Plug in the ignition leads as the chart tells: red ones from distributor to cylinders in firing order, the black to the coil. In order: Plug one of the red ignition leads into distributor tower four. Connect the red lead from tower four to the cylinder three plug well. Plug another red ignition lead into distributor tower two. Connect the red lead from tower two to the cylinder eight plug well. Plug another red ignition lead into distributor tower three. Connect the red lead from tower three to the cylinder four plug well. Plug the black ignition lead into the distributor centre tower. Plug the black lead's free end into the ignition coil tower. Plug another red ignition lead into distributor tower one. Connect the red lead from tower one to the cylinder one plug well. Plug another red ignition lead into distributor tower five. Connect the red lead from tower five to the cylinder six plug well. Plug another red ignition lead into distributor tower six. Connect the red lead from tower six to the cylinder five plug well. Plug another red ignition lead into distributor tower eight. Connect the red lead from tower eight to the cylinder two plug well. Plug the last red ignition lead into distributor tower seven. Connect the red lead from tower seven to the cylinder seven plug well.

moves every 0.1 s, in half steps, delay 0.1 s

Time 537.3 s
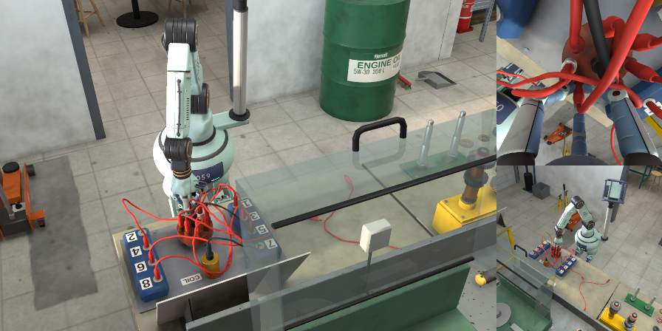C537 R443790572504600499418503443009t500485646i511507645m492505644e445656621

R502510498t500497499i501500498m496503500
R502508498t500488501i511506501m486508503
Rt500487501i513507501m484509503
R502504498502500502500t500487502i515507502m486508503
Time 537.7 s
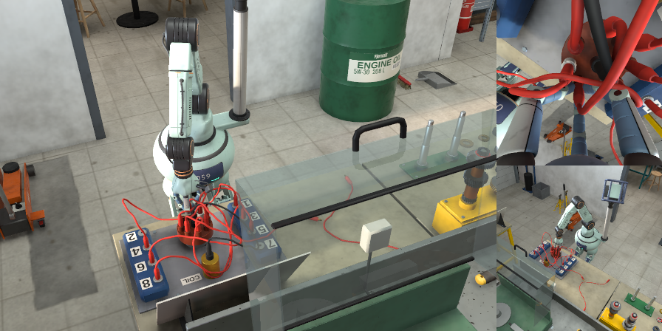C537 R443791572501600499417500444015t500482645i513508645m488507644e446656621

R502496496t500491501i513507502m493504501
R502488496t500494500i512506501m498501500
R502466496t500497500
R502440496i509503500
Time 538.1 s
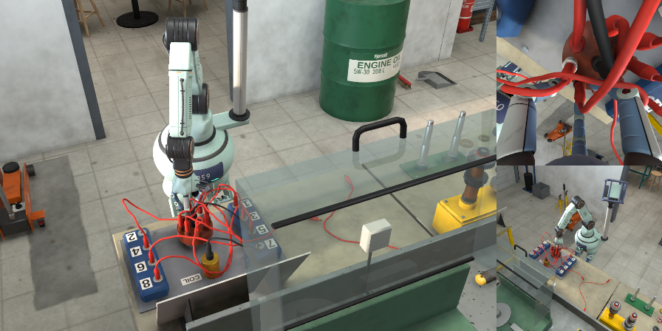C537 R443790572501600499417500444042t500469647i523515647m475514647e446656622

R502408496t500501500i508501500
R504384498502496502500i505500500
R512376499502484502500t500503500i501499500
R522388503500470500500t500503500i495498500
